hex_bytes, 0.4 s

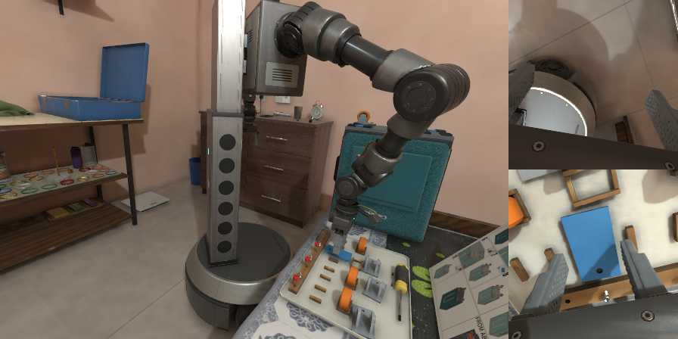R 305 438 642, 0 100 0, -58 0 -81, 53. L -27 286 1523, 0 100 -1, 95 0 32, 110. Base. Camera 959, 2 29 96, 100 -6 0

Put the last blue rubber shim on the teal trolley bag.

8007FB89A81282580084B800800800800800800000800800800
